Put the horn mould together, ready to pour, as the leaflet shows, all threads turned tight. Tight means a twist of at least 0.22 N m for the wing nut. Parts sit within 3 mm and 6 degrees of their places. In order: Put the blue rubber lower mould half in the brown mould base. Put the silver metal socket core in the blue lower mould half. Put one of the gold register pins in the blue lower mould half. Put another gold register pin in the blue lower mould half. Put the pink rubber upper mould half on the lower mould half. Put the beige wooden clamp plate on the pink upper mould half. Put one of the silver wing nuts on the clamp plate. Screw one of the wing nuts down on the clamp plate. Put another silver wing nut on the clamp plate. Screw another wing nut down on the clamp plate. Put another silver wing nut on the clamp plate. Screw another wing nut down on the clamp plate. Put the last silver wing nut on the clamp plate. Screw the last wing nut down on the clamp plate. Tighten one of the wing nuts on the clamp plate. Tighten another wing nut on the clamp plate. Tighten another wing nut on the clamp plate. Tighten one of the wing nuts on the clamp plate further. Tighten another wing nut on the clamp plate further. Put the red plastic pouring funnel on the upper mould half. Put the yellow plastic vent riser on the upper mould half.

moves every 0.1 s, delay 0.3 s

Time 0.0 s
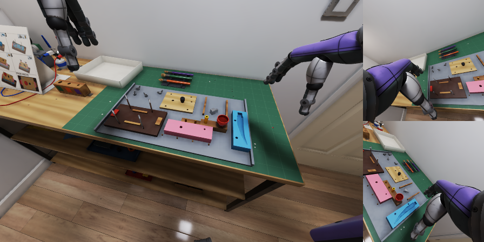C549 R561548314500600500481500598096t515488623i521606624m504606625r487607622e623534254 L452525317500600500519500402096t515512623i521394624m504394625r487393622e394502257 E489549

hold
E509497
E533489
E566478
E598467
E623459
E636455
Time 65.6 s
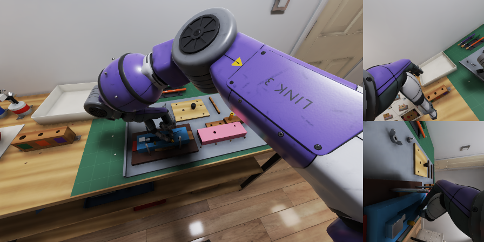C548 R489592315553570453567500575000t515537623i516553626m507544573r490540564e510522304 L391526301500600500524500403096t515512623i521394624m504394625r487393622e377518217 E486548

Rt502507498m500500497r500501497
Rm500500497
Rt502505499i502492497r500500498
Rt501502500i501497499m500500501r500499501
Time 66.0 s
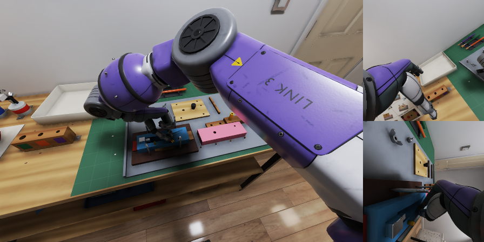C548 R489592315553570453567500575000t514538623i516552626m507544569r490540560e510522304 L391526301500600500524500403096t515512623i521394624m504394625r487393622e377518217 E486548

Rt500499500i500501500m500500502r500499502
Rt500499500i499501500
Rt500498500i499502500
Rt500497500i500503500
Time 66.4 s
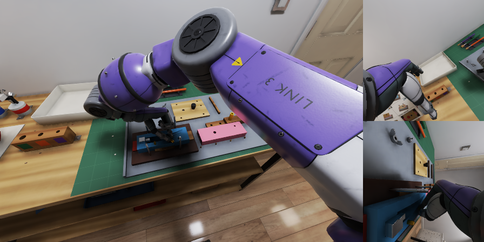C548 R489592315553570452567500575000t514538623i517552626m507544566r490541558e510522304 L391526301500600500524500403096t515512623i521394624m504394625r487393622e377518217 E486548

Rt500493500i499508500m500500501r500500501
Rt501491500i499514499m500500502r500500503
Rt501493501i498515500m500499503r500500504
Rt501498501i498514500m500499503r500500504
R500499500i499509501m500500502r500500503
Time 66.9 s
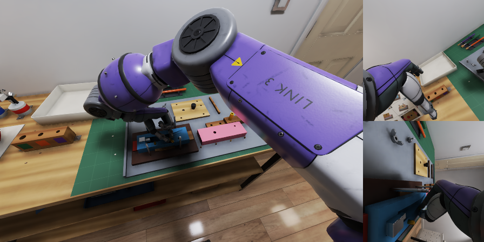C548 R489592315553570452567500575000t514535623i516554625m507544568r490540560e510522304 L391526301500600500524500403096t515512623i521394624m504394625r487393622e377518217 E486548

R500493500m500500502
R500486500i500499501e500488499
R500483500i500495500m499500502e500482498
R500484500i500494500e500485497
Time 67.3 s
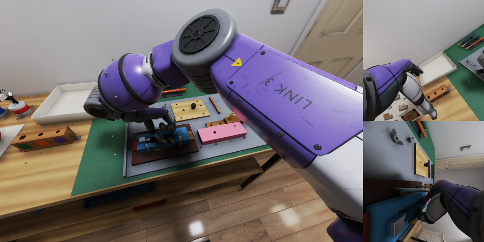C548 R489592315553570452567500575014t515528624i515570625m507543572r490540565e510522304 L391526300500600500524500403096t515512623i521394624m504394625r487393622e377518217 E486548

R500490500i500495500
hold
hold
Ri500499500
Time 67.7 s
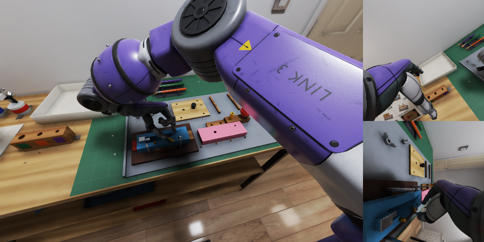C548 R489585314553570453567500575012t515528624i515568625m506543574r490540566e511515303 L391525300500600500524500403096t515512623i521394624m504394625r487393622e377518217 E486548

R500501500m500501500
R499507500500498500500
R499514499500496500500e499512502 Le500500501
R499517499e499517503
R500515500e500516503
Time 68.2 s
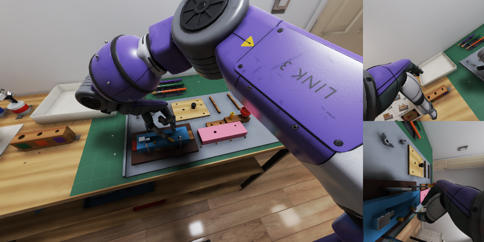C548 R489584314553570452567500575011t515528624i515565626m506543574r490540566e511515303 L391525300500600500524500403096t515512623i521394624m504394625r487393622e377518217 E486548

R500510500e499509501
hold
hold
hold
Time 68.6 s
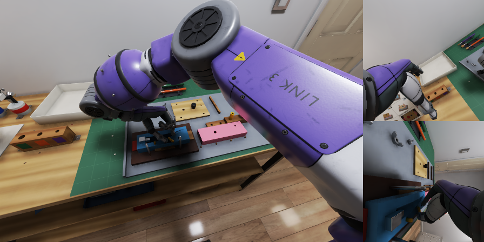C548 R489591314555570454564500577011t515528624i515565626m506544574r490540566e510521304 L391525300500600500524500403096t515512623i521394624m504394625r487393622e377518217 E486548

Rt500503500i500496500
Rt500505500i501494500
Rt500505500i501494500
Rt500505500i501492499
Rt500505500i501491499
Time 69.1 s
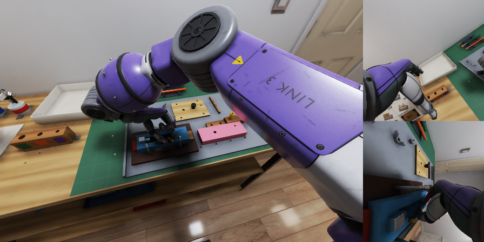C548 R489592314555570454564500577010t515529624i515565626m506544574r490540566e510521304 L391525300500600500524500403096t515512623i521394624m504394625r487393622e377518217 E486548

Rt500505500i501491499
Rt500505500i501492499
Rt500505500i501491499
Rt500505500
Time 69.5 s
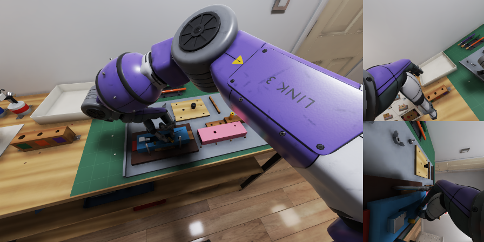C548 R489592314555570454564500577002t515535625i515561626m506544574r490540566e510521304 L391525300500600500524500403096t515512623i521394624m504394625r487393622e377518217 E486548

Rt500502499i501493498
Rt501506497i502489496m500500499r500500499
Rt502511495i503485494m500500497r500500497
hold
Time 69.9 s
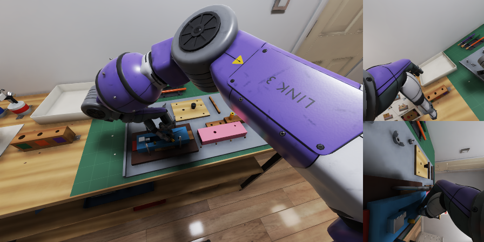C548 R489592314555570454564500577000t515539625i516558627m506544574r490540566e510521304 L391525300500600500524500403096t515512623i521394624m504394625r487393622e377518217 E486548

Rt501508498i502490497
Rt501501500i500498500m500500501r500500501
Rt501497501i499502500m500500502r500500502
Rt501496501i499502500
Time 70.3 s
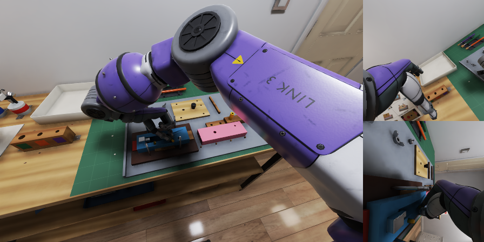C548 R489592314555570454564500577000t515541624i516555626m506544572r490540564e510521304 L391525300500600500524500403096t515512623i521394624m504394625r487393622e377518217 E486548

Rt502496501i500503500
Rt502496500i500503500
Rt501493500i499507500
Rt501490500i499511499m500500501r500500501
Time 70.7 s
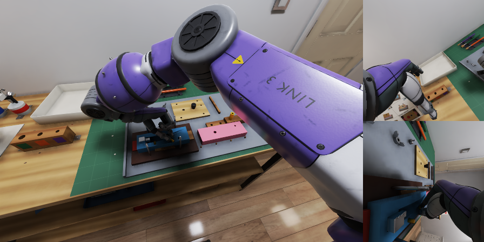C548 R488592314555570454564500577000t513540624i516557626m506544573r490540565e510521304 L391525300500600500524500403096t515512623i521394624m504394625r487393622e377518217 E486548

Rt501493500i499511499
Rt500496500i499510499
R500499500
R500493500
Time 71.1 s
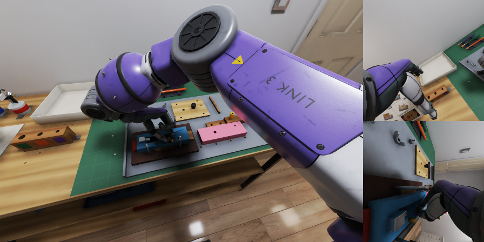C548 R488592314555570454564500577005t515533624i516560625m506544573r490540565e510521304 L391525300500600500524500403096t515512623i521394624m504394625r487393622e377518217 E486548

R500486500i500498501e500486498
R500483500i500495501e500483498
R500484499e500485497
R500490500
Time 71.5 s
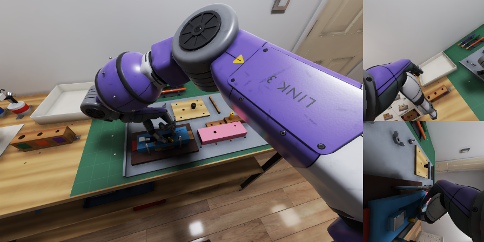C548 R488591314555570454564500577013t515529624i515570624m506544574r490540566e511521304 L391525300500600500524500403096t515512623i521394624m504394625r487393622e377518217 E486548

hold
R500500500
hold
R500501500
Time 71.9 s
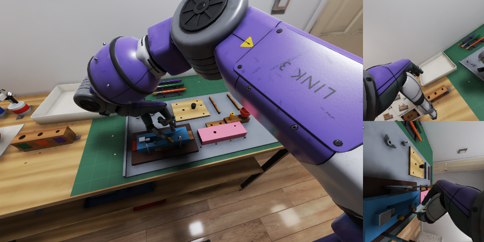C548 R488585314555570454564500577011t515528624i515566625m506544574r490540566e510515303 L391525300500600500524500403096t515512623i521394624m504394625r487393622e377518217 E486548

R500508500
R500515500500501500500
R500517500e500517503
R500516500e502516503
R500509500e500508501
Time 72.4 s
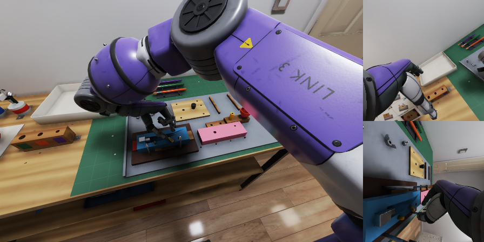C548 R488586314555570454564500577011t515528624i515565625m506544574r490540566e510516303 L391525300500600500524500403096t515512623i521394624m504394625r487393622e377518217 E486548

R500503500e499502500
Re500500500
hold
Rt500502500i500497500
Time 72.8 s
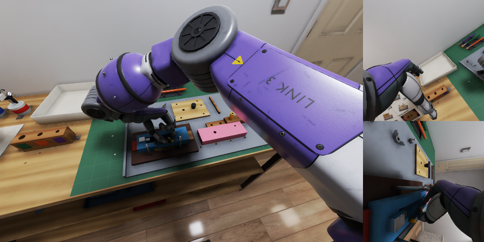C548 R488592314554570454565500576011t515528624i515565625m506544574r490540566e510521304 L391526300500600500524500403096t515512623i521394624m504394625r487393622e377518217 E486548

Rt500504500i500495500
hold
Rt500504500i501493500
Rt500504500i501492499
R500501499t500504500i501491499
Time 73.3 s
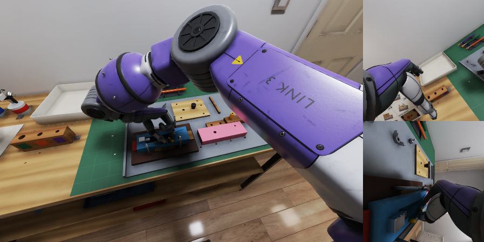C548 R488592314554570454565500576010t515529624i515565626m506544574r490540566e510521304 L391525300500600500524500403096t515512623i521394624m504394625r487393622e377518217 E486548

Rt500504500i501491499
Rt500504500i501491499
Rt500504500i501491499
Rt500501500i501493498
